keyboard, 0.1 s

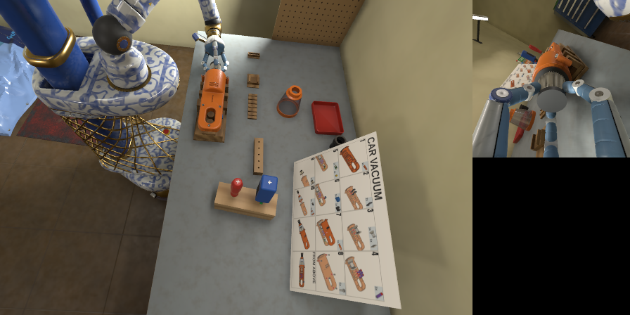R -21 737 763, 9 8 -99, 0 100 8, 38, tips 0 -27 146, 25 14 146, -22 13 146. Base. Camera 1582, 8 90 44, 100 -8 0

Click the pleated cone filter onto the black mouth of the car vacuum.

> a1 r1 k1 x15
